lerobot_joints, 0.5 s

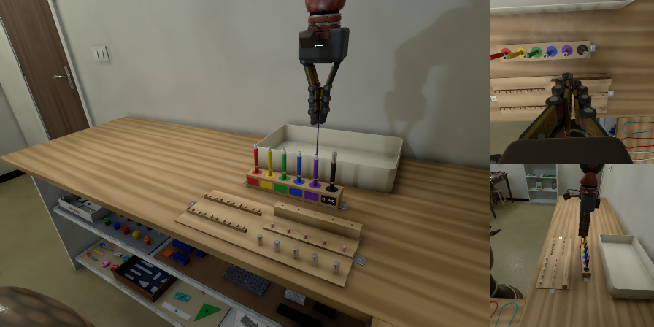R joints 13 39 13 71 0 57 -2, 730 -162 249, 0 0 -100, -19 -98 0, 2. Torso joints 293. Base. Camera 100 -235 436, 83 35 -44, 36 -93 -7
{"j1.pos": 13.1, "j2.pos": 38.5, "j3.pos": 13.2, "j4.pos": 70.9, "j5.pos": -0.1, "j6.pos": 57.0, "j7.pos": -2.2, "grip.pos": 1, "t1.pos": 293.1, "forward.pos": 0.0, "left.pos": 0.0, "turn_left.pos": 0.0}

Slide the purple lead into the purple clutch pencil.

{"j1.pos": 12.0, "j2.pos": 43.9, "j3.pos": 10.2, "j4.pos": 63.2, "j5.pos": 0.0, "j6.pos": 61.9, "j7.pos": -1.1, "grip.pos": 0, "t1.pos": 293.0, "forward.pos": 0.1, "left.pos": 0.0, "turn_left.pos": 0.0}
